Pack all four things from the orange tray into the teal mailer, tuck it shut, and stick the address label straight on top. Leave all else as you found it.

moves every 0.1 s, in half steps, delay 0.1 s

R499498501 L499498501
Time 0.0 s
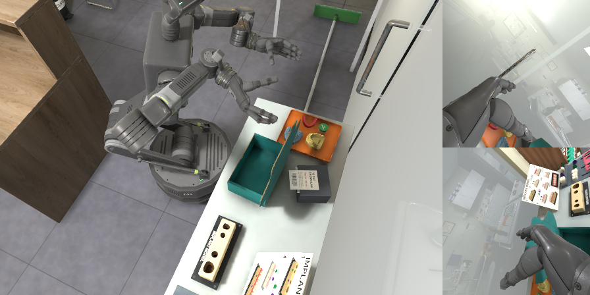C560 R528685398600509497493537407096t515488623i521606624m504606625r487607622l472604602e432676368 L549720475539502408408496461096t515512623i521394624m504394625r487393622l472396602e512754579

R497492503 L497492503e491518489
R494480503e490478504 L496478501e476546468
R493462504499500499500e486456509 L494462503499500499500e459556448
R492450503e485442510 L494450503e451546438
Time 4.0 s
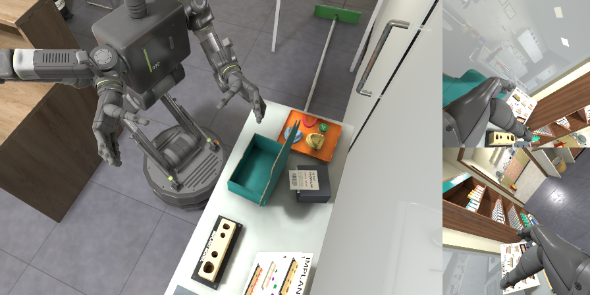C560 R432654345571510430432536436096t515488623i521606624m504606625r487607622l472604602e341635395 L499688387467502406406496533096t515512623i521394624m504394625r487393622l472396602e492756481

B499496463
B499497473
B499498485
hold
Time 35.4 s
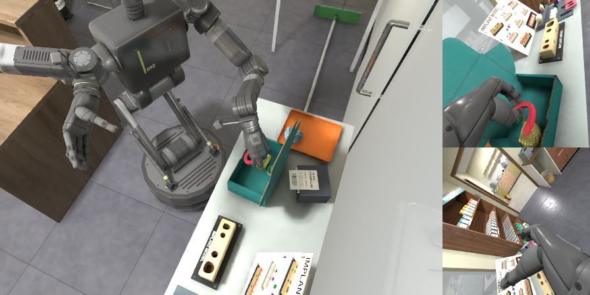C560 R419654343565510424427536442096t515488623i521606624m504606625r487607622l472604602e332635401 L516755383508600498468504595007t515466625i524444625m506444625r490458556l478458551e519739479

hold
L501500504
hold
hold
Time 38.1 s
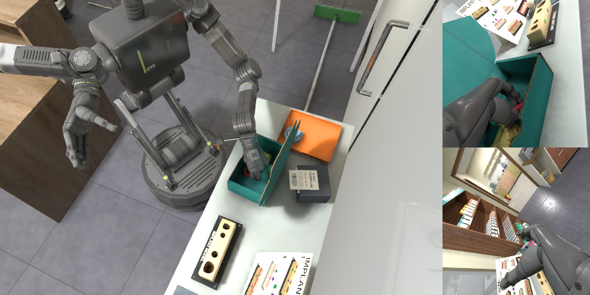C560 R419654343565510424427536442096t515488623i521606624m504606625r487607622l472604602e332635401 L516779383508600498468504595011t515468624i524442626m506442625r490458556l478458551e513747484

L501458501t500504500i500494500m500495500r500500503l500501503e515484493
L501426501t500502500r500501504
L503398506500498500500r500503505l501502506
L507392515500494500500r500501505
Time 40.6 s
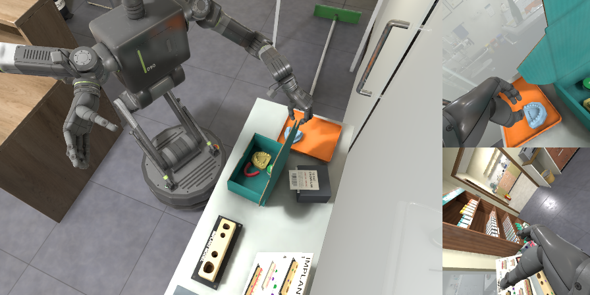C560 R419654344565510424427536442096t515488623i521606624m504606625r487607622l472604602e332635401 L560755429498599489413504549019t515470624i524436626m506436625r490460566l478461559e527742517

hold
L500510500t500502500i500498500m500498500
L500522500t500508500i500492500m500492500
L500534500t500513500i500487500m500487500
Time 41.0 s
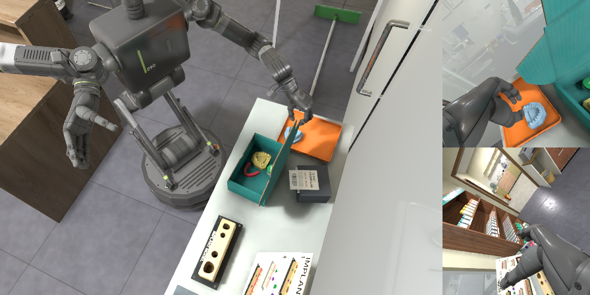C560 R419654344565510424427536442096t515488623i521606624m504606625r487607622l472604602e332635401 L559757429498599489413504549021t515471625i524435626m506435625r490460566l478461559e526742517

L501538499t500517500i500484500m500484500
L500546500t500517500i500484500m500484500
L500546500
L501542501
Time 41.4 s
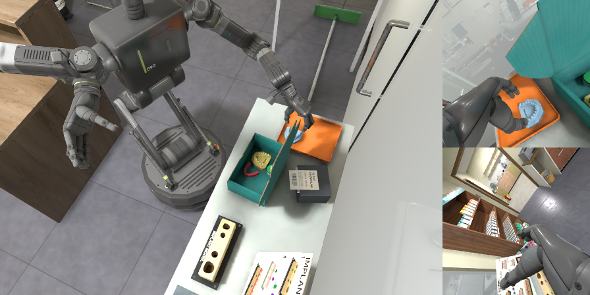C560 R419654344565510424427536442096t515488623i521606624m504606625r487607622l472604602e332635401 L559765428498599489413504549060t515491625i524415626m506416626r490460566l478461559e524744519

L501536499
L500528500
L500522500
L501518501
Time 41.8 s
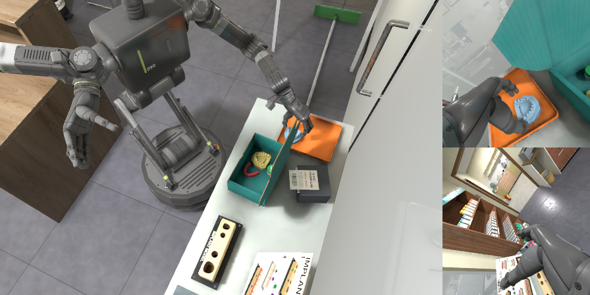C560 R419654344565510424427536442096t515488623i521606624m504606625r487607622l472604602e332635401 L559771428498599489413504549067t515494625i524413626m506413625r490460566l478461559e522747520

L500516500
L500516500
L500514500
L500510500
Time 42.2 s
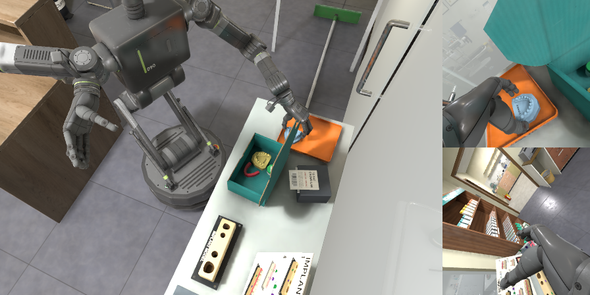C560 R419654344565510424427536442096t515488623i521606624m504606625r487607622l472604602e332635401 L560775429498599489413504549067t515494625i524413626m506413625r490460566l478461559e520748521

hold
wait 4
L503498500
hold
hold
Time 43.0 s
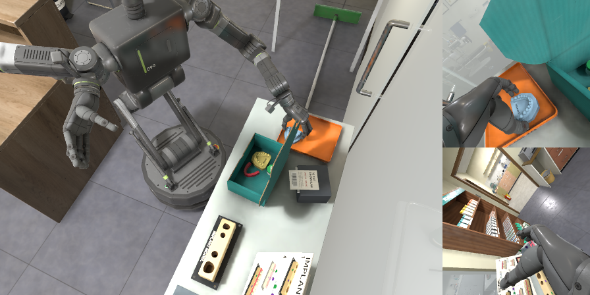C560 R419654344565510424427536442096t515488623i521606624m504606625r487607622l472604602e332635401 L560776428498599489413504549067t515494625i524413626m506413625r490460566l478461559e520748521

L501498501
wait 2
Lt500495500i500504500m500506500
Lt500489500i500509500m500511500
Lt500489500i500510500m500512500
Lt500490500i500510500m500502500
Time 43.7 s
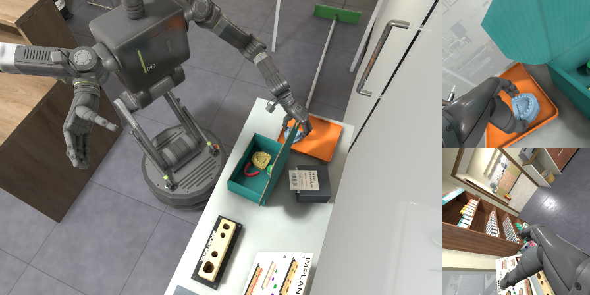C560 R419654344565510424427536442096t515488623i521606624m504606625r487607622l472604602e332635401 L560775429498599489413504549057t515490625i524417626m506418626r490460566l478461559e520748521

Lt500495500i500500499m500503499r500500499
Lt500487498i499501499m500507498r500500497l501500498
Lt501481497i499505499m500511497
Lt501482497r500500497l501500497
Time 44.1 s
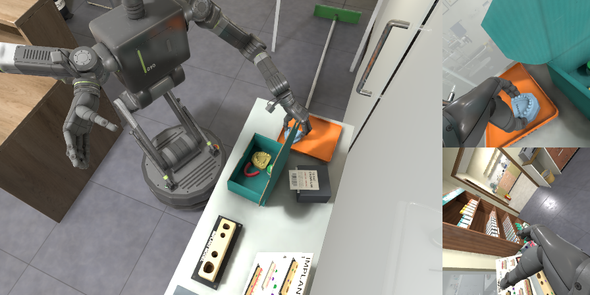C560 R419654344565510424427536442096t515488623i521606624m504606625r487607622l472604602e332635401 L560775429498599489413504549052t515487625i524421625m506419626r490460565l479461559e520748521

L500482500t501479497i500510499m499515497r500500497
L497450500l500500498e520482494
L480424500499496507500t501479496r500500497l500500498
L449420503497492517500t501478496i499508499m500513497l500500498
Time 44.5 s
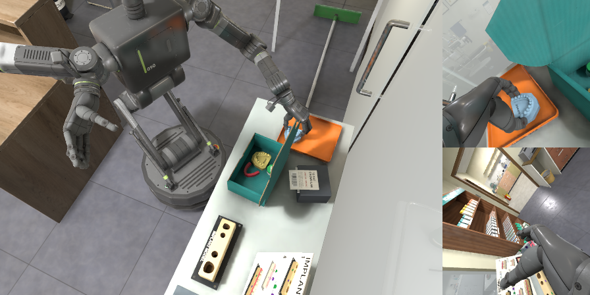C560 R419654344565510424427536442096t515488623i521606624m504606625r487607622l472604602e332635401 L560772429498599489413504549050t515487625i524423625m506421626r490460561l479460556e522747520

L422432505495490526500
L407440506492488528500i499507499r500499497l500499498
L401450498493486530500
L399456485495480528500
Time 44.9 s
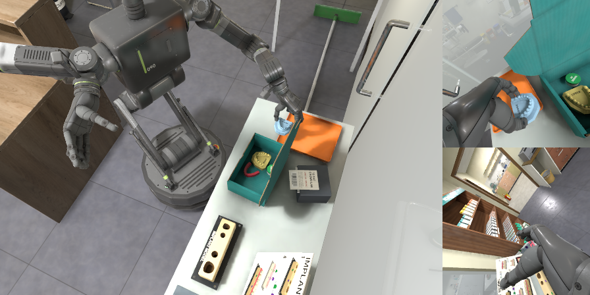C560 R419654344565510424427536442096t515488623i521606624m504606625r487607622l472604602e332635401 L546758430485598485410493544050t515487625i524423625m507421626r490460558l479460553e523746517

L409462458497476520500r499499499l500499499
L423472430501470510500
L444480406506468500500e486486374
L462490390510468493500r500498499l500499499e510450381
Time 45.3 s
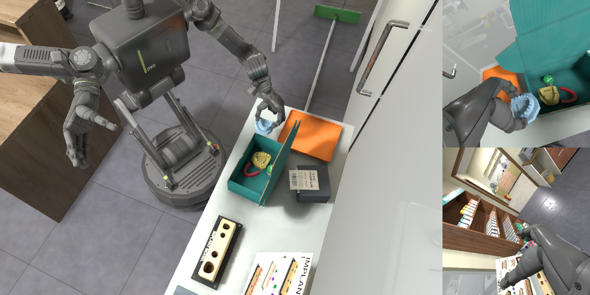C560 R419654344565510424427536442096t515488623i521606624m504606625r487607622l472604602e332635401 L528751423475595480406482529050t515487625i523423625m507421626r490458557l478459552e519749502

L476496384511468486500e530420389
L486502386511468483500e525408389
L492502386510468482500e498414383
L491502384511468483500e472416377
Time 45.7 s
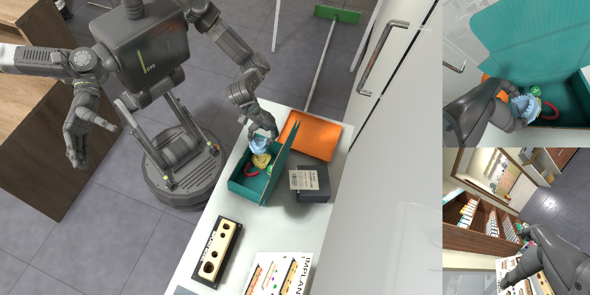C560 R419654343565510424427536442096t515488623i521606624m504606625r487607622l472604602e332635401 L522750401487598482401488507050t515487625i523423625m507421626r490457556l478458551e521736479

L491502390511472483500e452422380
L491502398510474484500e435430389
L494500429507480487500e443448421
L495498465e467470459
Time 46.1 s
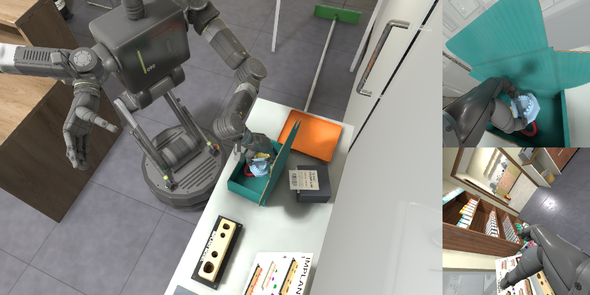C560 R419654343565510424427536442096t515488623i521606624m504606625r487607622l472604602e332635401 L521751379502599489401501486050t515487625i523423625m507421626r490457556l478458551e513721456

hold
hold
hold
hold
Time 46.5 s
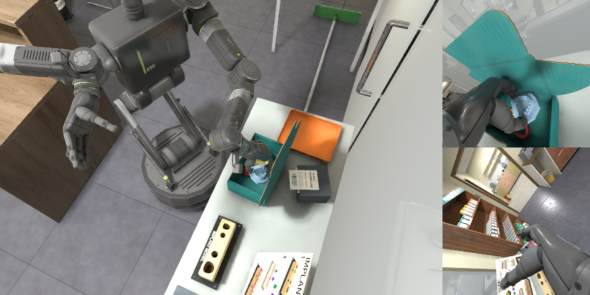C560 R419654343565510424427536442096t515488623i521606624m504606625r487607622l472604602e333635401 L520751375505599491402504481050t515487625i523423625m507421626r490457556l478458551e509717451

hold
hold
L499498501
hold
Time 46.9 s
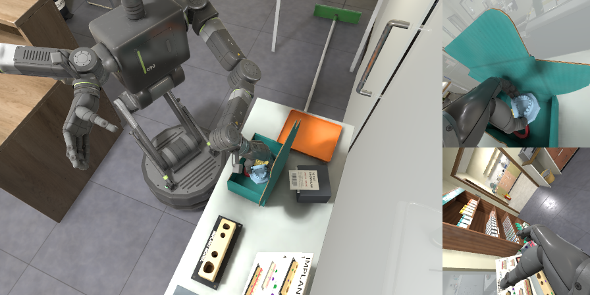C560 R419654343565510424427536442096t515488623i521606624m504606625r487607622l472604602e332635401 L520751374505599491402503482050t515487625i523423625m507421626r490457556l478458551e509717451

hold
Lt500478496
hold
L500502503
L500524503e504502504
L501552504e507502507
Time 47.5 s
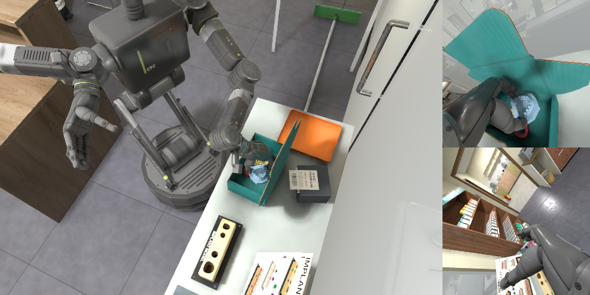C560 R419654343565510424427536442096t515488623i521606624m504606625r487607622l472604602e332635401 L520752374505599491402503482050t515487625i523423625m507421626r490457556l478458551e509717451

L503574506e507502507
L501580504e504502504
L500578503e500502500
L500564503e497498497
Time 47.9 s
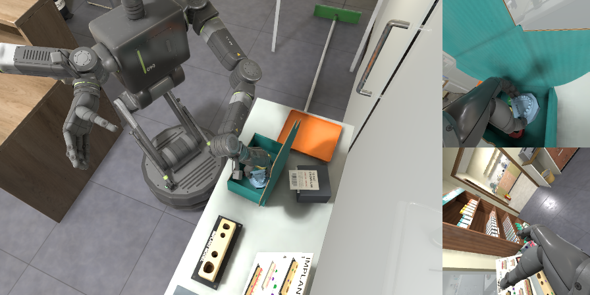C560 R419654343565510424427536442096t515488623i521606624m504606625r487607622l472604602e332635401 L520767375505599491402504482050t515487625i523423625m507421626r490457556l478458551e510718452

L500544503e496496496
L500528503e496496496
L499514501e497498497
hold
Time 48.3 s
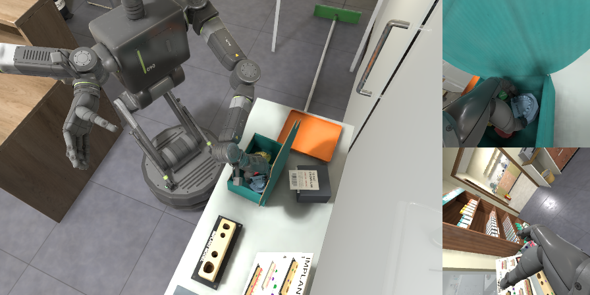C560 R419654343565510424427536442096t515488623i521606624m504606625r487607622l472604602e332635401 L520775375505599491402504482050t515487625i523423625m507421626r490457556l478458551e509718452

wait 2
Rr500499500
Ri501500500m501500500r500480501l501492504
Ri502500500m502500500r501448487l503463506
Ri502500500r502438457l507439486
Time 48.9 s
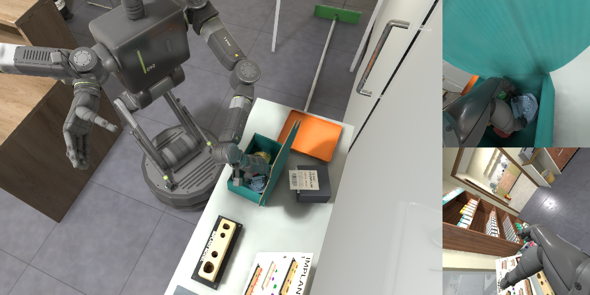C560 R419654343565510424427536442096t515488623i521606624m504606625r487601622l472603603e332635401 L520776375505599491402504482050t515487625i523423625m507421626r490457556l478458551e509717451

Rr502460447l506448460
Rr502487462l504475456
Rr501499488l501496474
Rr500500498
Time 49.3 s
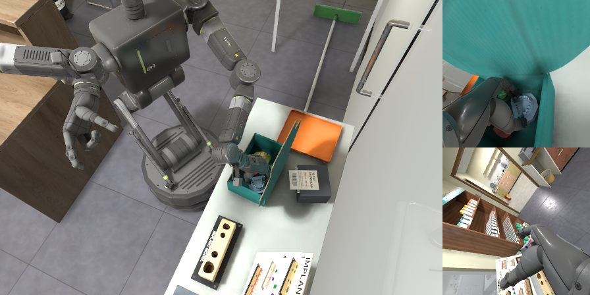C560 R419654343565510424427536442096t515488623i523606624m506606625r490540569l479538567e332635401 L520776375505599491402503482050t515487625i523423625m507421625r490457556l478458551e509717451

Rr500500498
R501500501501500499500l500500498
R501506499507498493500r500500498
R501516493517496486500r500500498l500500498e486518494
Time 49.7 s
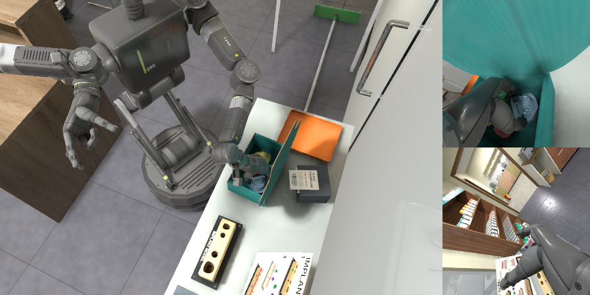C560 R419654343565510425428538442096t515488623i523606624m506606625r490540567l479539562e332635400 L520776375505599491402503482050t515487625i523423625m507421625r490457556l478458551e509717451

R501526487527496476500e479526493 L501498501t502477496i500507499m499513497
R504532484535494464500l500500499e476534490
R510538484545492454500e469548483
R517540486552490444500e466558480
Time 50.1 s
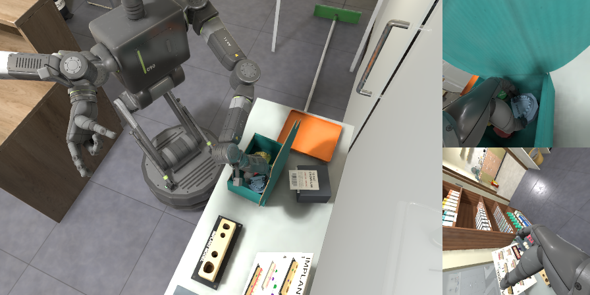C560 R420660340570511429439561449096t515488623i523606624m506606625r490540566l479539560e329639399 L520776375505599491402503482050t515487625i524423625m506421626r490457556l478458551e509717451

R525538488559488434500e467568476
R535530490563488422500e469576472
R542514491569488410500e471586469
R548498488574488402500e478594465
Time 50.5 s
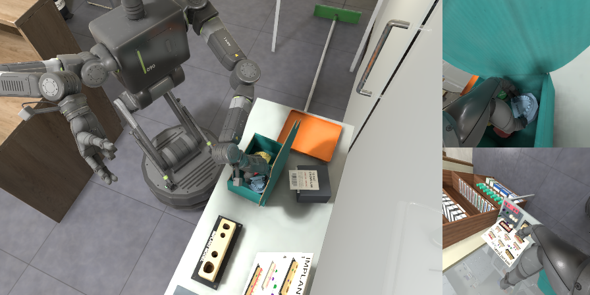C560 R425667338578502437481596478096t515488623i523606624m506606625r490540566l479539560e323652395 L520776375505599491402503482050t515487625i524423625m506421626r490457556l478458551e509717451

R548480483580488393500e486604461
R544462470583492388500e498606456
R535450453585496382500e510612453
R523446433588500382500e522612452
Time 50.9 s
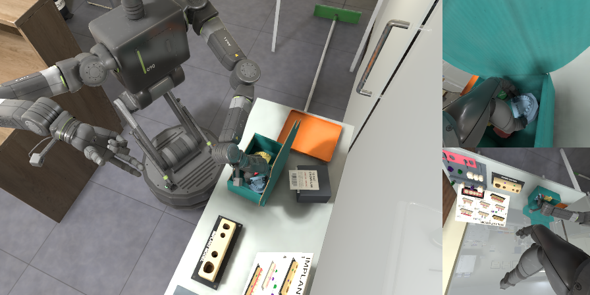C560 R434661333574477436551580531096t515488623i523606624m506606625r490540566l479539560e320670388 L520776375505599491402503482050t515487625i524423625m506421626r490457556l478458551e510717452

R511454412592504380500e535610450
R505470392597508385500e549606450
R503498377598512392500
R512526374600514399500e572586453
